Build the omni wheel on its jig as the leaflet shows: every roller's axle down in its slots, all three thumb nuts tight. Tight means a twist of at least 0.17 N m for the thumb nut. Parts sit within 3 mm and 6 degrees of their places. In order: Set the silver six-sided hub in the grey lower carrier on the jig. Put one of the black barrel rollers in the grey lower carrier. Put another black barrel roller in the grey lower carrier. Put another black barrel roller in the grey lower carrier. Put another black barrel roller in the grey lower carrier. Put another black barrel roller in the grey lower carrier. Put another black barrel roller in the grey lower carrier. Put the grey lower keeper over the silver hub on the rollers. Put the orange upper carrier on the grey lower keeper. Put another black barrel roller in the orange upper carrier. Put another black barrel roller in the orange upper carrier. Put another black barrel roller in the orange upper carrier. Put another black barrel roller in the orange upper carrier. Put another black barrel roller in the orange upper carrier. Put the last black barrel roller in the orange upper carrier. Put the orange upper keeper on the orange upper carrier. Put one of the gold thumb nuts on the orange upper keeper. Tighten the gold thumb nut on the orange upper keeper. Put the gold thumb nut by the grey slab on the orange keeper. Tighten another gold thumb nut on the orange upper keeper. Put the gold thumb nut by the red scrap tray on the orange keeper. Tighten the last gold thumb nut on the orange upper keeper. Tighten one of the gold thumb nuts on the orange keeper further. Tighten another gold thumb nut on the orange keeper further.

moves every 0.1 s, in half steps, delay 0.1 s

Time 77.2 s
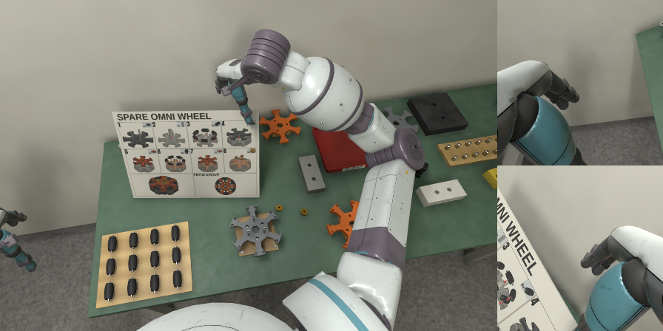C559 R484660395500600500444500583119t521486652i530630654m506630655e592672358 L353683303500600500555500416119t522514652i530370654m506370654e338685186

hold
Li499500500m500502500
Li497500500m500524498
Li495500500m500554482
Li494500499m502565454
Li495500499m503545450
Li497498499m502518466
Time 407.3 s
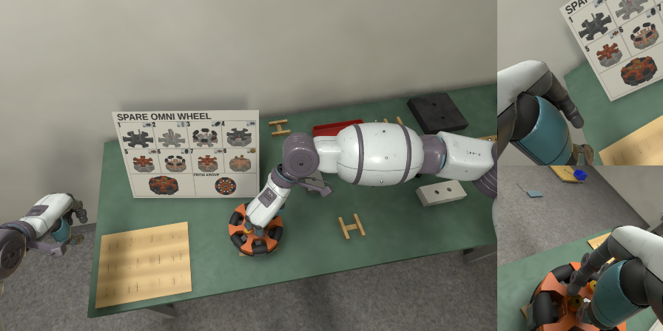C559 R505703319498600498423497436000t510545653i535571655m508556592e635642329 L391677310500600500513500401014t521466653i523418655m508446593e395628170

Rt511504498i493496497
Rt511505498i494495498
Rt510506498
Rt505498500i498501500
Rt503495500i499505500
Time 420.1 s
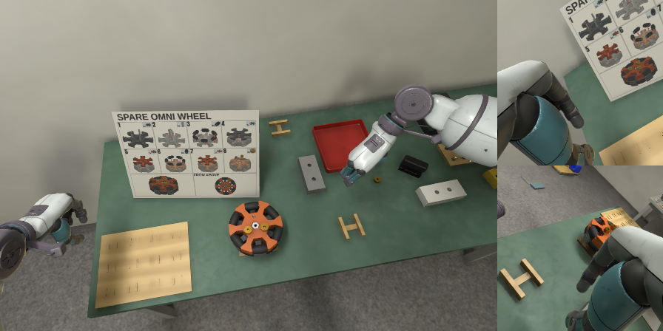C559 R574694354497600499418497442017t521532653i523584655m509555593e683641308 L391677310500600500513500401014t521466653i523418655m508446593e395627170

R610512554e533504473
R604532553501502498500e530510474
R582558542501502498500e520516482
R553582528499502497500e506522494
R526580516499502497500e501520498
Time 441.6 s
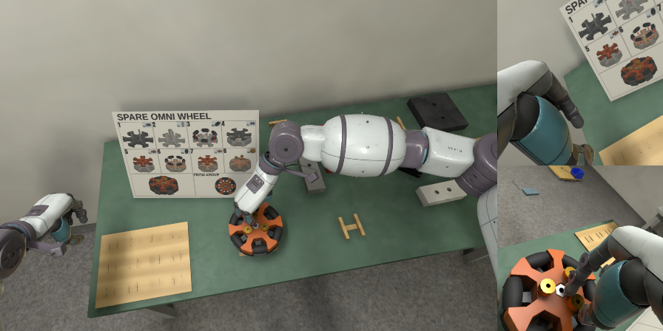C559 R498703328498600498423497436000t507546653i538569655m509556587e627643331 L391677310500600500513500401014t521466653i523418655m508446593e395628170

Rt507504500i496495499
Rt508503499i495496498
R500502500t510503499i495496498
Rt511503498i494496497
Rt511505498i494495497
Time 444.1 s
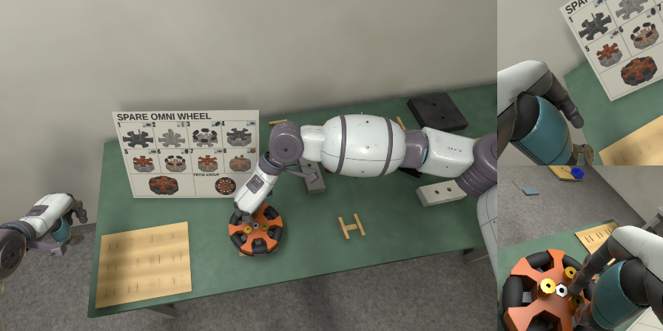C559 R498703328498600498423497436001t512543653i532573655m509556587e627643331 L391677310500600500513500401014t521466653i523418655m508446593e395628170

Rt510506498i496494498
Ri497493498
Rt504499500i497501500
Rt502496500i499504500
Rt501496500i500505500
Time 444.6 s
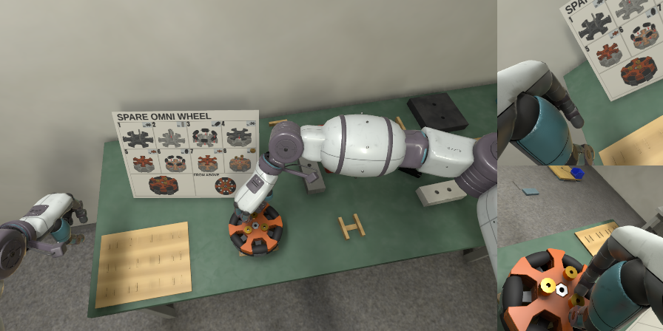C559 R498703328498600498423497436006t520539653i524576655m509556587e627643331 L391677310500600500513500401014t521466653i523418655m508446593e395628170

Rt496498500i504503500
Rt490501500i510499500
Rt486506500i513494500
Rt487508500i511492500
Rt494509500i505492500
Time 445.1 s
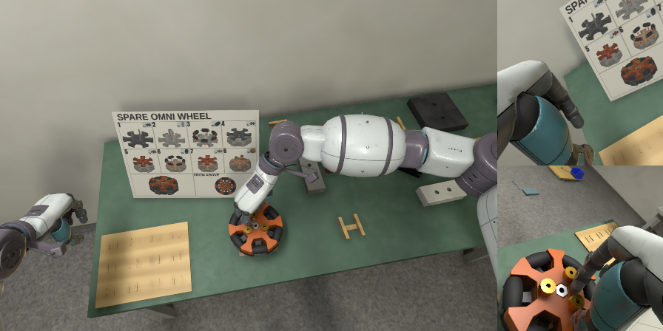C559 R498703328498600498423497436009t511537653i534578655m509556587e627643331 L391677310500600500513500401014t521466653i523418655m508446593e395628170

Rt502509500i499492499
Rt507509499i495491498
Rt508505499
Rt507504499i496495498
Rt508503499i496496498
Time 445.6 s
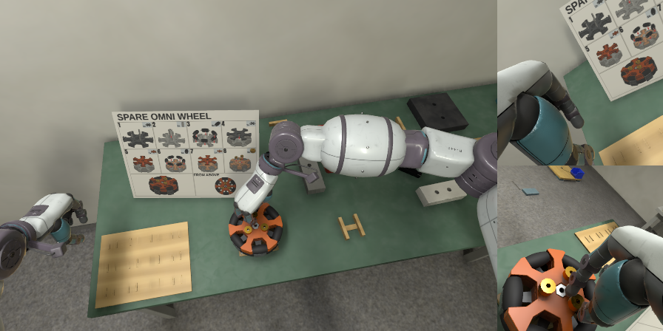C559 R498703328498600498423497436000t508547653i537569655m509556587e627643331 L391677310500600500513500401014t521466653i523418655m508446593e395628170

Rt509503499i496496498
Rt510503499i495496498
Rt510504499i494496498
Rt511505498i494495497
Rt511506498i495494497
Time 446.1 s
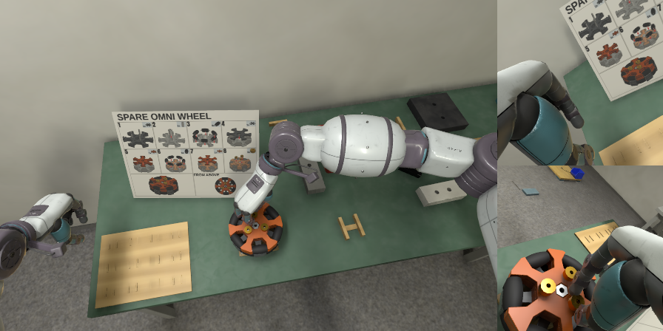C559 R498703328498600498423497436002t512542653i531573656m509556587e627643331 L391677310500600500513500401014t521466653i523418655m508446593e395628170

Rt510507498i496493498
Rt505500500i497500500
Rt503498500i499502500
Rt502496500i500504500
Rt499497500i502503500
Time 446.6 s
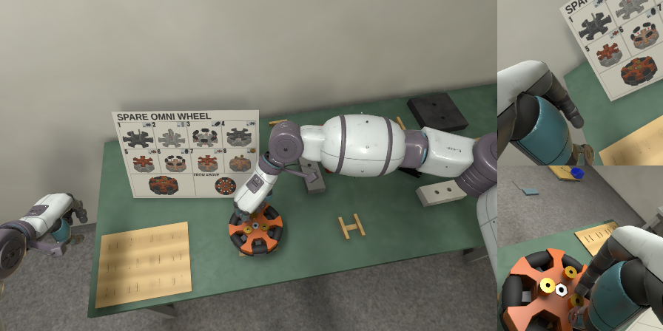C559 R497703328498600498423497436008t520538653i524577656m509556587e627643331 L391677310500600500513500401014t521466653i523418655m508446593e395628170

Rt493500500i507501500
Rt487504500i512496500
Rt486508500i513493500
Rt491508499i508492499
Rt499508500i501492499
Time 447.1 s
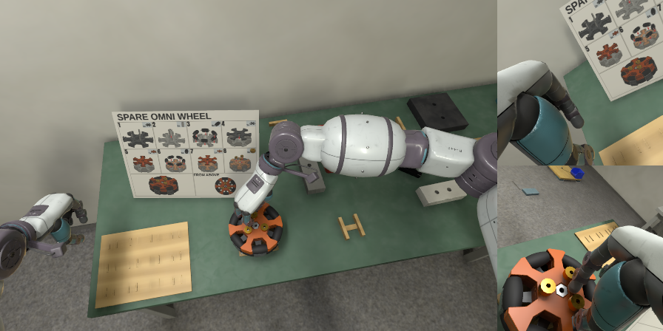C559 R498703328498600498423497436004t506541653i538574656m509556587e627643331 L391677310500600500513500401014t521466653i523418655m508446593e395628170

Rt506509499i496491498
Rt508509499i495492498
Rt508504500i496494499
Ri496495499
Rt508503500i495495498
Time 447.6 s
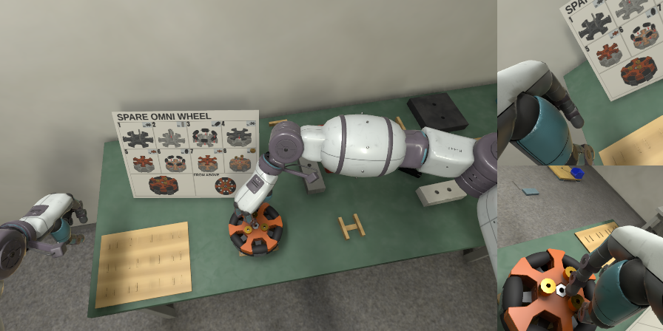C559 R498703328498600498423497436000t508546653i537570656m509556587e627643331 L391677310500600500513500401014t521466653i523418655m508446593e395628170

Rt509503499i495495497
Rt510504498i494495497
Rt510505497i494495497
Rt510506498i494494498
Rt509507498i495493498
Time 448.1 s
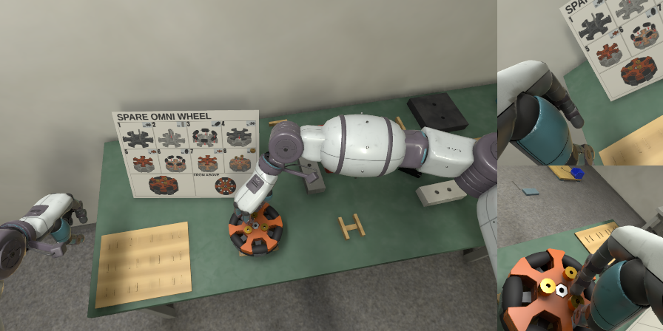C559 R497703328498600498423497436003t515541653i529574655m509556587e627643331 L391677310500600500513500401014t521466653i523418655m508446593e395628170

Rt508508498
Rt503498500i498501500
Rt501496499i500504499
Rt500496499i501505499
Rt495498500i505503500
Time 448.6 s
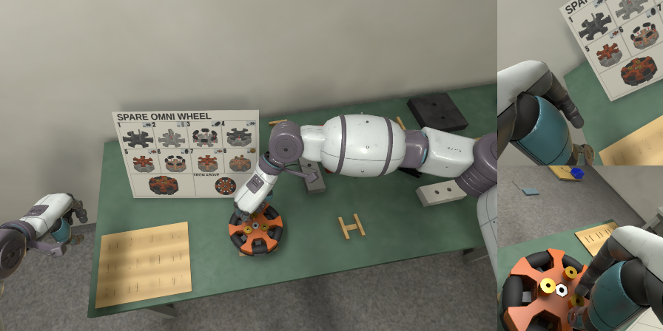C559 R498703328498600498423497436008t521537653i523577655m509556587e627643331 L391677310500600500513500401014t521466653i523418655m508446593e395628170

Rt490502500i511498500
Rt486507500i513493500
Rt488508500i511492500
Rt496508500i504493500
Rt504509500i498492499
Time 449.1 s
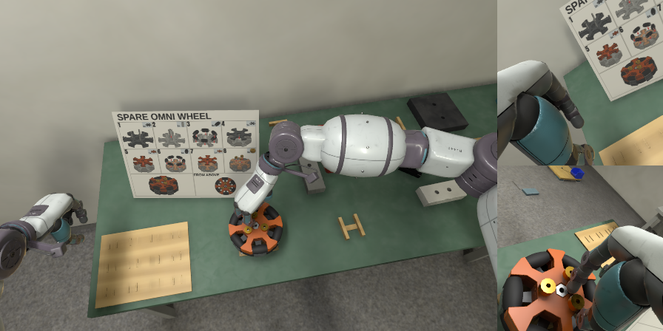C559 R498703328498600498423497436002t505542653i540573655m509556587e627643331 L391677310500600500513500401014t521466653i523418655m508446593e395628170

Rt508509499i495491498
Rt507505500i495494499
Rt507504499i496495498
Rt507503500i496496498
Rt509503499i496496498
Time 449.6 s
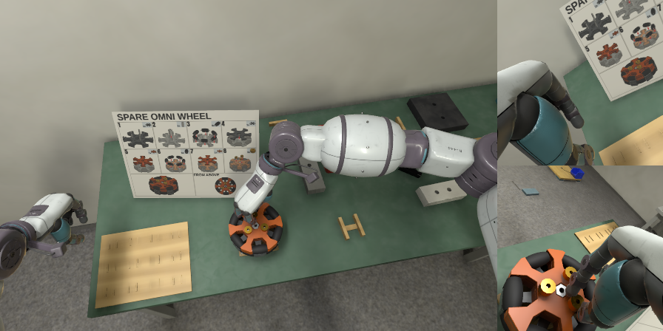C559 R498703328498600498423497436000t508546653i536569656m509556587e627643331 L391677310500600500513500401014t521466653i523418655m508446593e395628170

Rt510503499i495496498
Rt511504498i494496497
Rt511505498i494495497
Rt511506498i495494498
R500500500i496493498
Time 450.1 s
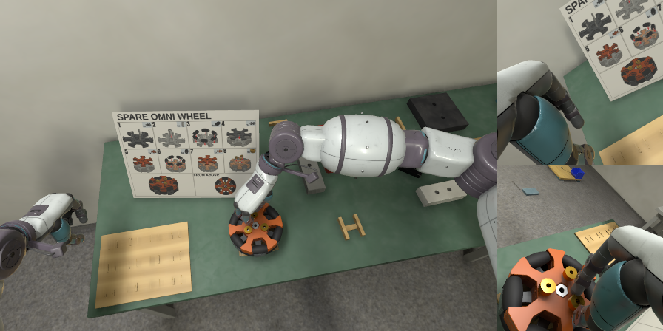C559 R498703328498600498423497436004t515541653i529574655m509556587e627643331 L391677310500600500513500401014t521466653i523418655m508446593e395628170

Rt505500500i497500500
Rt503497500i499503500
Rt502496500i500504500
Rt498497500i503503500
Rt491501500i508500500
